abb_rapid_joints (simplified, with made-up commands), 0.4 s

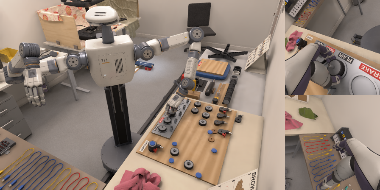R joints 26 86 18 130 91 -98 39, 379 -364 417, 0 0 -100, 100 0 0, 96, tips 15 -12 123, 21 106 124, 4 106 125, -13 107 122, -28 104 102. L joints 2 102 -53 124 133 -24 -93, 272 342 48, 0 -1 -100, -28 96 -1, 43, tips 15 -17 124, 24 -76 125, 6 -75 125, -10 -43 56, -22 -42 51. Torso joints 729. Base. Camera 1268 -71 959, -80 17 -58, 25 97 -5
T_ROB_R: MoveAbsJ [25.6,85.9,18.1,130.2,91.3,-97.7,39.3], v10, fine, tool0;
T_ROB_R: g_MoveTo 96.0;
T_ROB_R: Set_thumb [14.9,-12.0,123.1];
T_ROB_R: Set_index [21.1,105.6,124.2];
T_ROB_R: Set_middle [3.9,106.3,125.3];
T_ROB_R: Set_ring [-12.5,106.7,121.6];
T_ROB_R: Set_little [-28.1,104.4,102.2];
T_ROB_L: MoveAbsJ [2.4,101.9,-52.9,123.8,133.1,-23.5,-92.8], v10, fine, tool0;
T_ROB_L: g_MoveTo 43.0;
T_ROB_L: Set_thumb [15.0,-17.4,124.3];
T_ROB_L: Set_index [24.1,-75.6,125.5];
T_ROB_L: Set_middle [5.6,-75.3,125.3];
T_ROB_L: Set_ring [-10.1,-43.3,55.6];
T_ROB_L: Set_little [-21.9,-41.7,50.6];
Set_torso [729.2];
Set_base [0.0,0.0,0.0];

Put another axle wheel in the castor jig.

T_ROB_L: MoveAbsJ [2.0,101.2,-52.8,123.3,132.3,-23.4,-92.5], v20, fine, tool0;
T_ROB_L: g_MoveTo 30.3;
T_ROB_L: Set_thumb [15.0,-16.8,124.3];
T_ROB_L: Set_index [24.1,-76.2,125.5];
T_ROB_L: Set_middle [5.6,-75.8,125.3];
T_ROB_L: Set_ring [-10.0,-42.9,55.7];
T_ROB_L: Set_little [-21.3,-41.3,51.3];
Set_base [0.1,0.0,0.0];
